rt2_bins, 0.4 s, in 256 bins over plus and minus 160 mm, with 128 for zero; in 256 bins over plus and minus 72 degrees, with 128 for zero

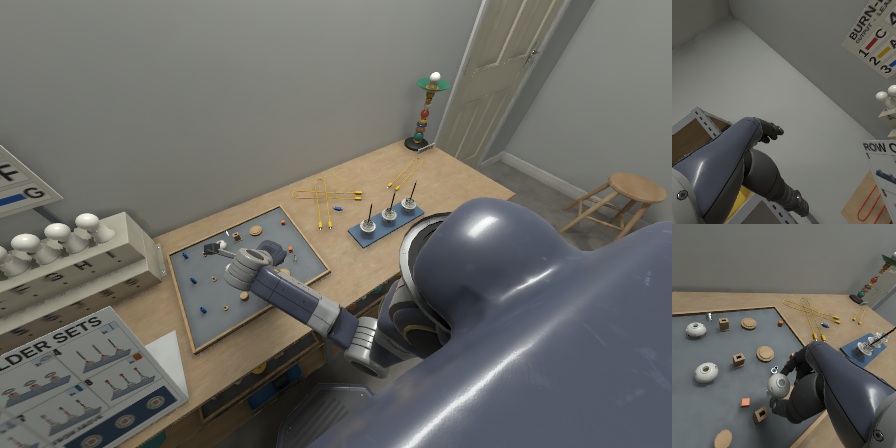R 507 -153 96, 23 13 -96, 50 -87 0, 20, tips 15 22 124, 15 70 126, 7 44 66, -10 40 58, -21 40 53. L 398 458 392, 34 71 -62, -45 -46 -77, 96, tips 15 12 123, 21 -106 124, 4 -106 125, -13 -107 122, -28 -104 102. Base. Head -43 49. Camera 89 -53 717, 47 -45 -76, -69 -73 0

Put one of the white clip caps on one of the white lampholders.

0 133 52 142 128 128 129 241 128 130 128 128 127 128 128 129 127 127 130 127 128 128 127 128 128 128 128 128 128 0 128 128 128 128 128 128 128 128 128 128 128 128 128 128 128 128 128 128 128 128
